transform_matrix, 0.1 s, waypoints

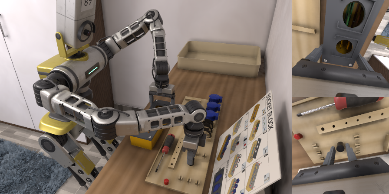R 589 -163 40, 0 0 -100, 3 100 0, 33. L 389 133 45, 0 0 -100, -100 6 0, 96. Base. Camera 675 -836 707, -31 80 -51, 94 34 -4
right matrix: -1.000 0.029 0.001 0.589 0.029 1.000 -0.001 -0.163 -0.001 -0.001 -1.000 0.040; gripper: 0.033
left matrix: -0.061 -0.998 0.004 0.389 -0.998 0.061 -0.002 0.133 0.001 -0.004 -1.000 0.045; gripper: 0.096
base: 0.000 0.000 0.000

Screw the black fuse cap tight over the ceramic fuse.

right matrix: -1.000 0.028 0.001 0.589 0.028 1.000 -0.001 -0.163 -0.001 -0.001 -1.000 0.035
left matrix: -0.058 -0.998 0.000 0.389 -0.998 0.058 0.000 0.133 0.000 0.000 -1.000 0.045; gripper: 0.056
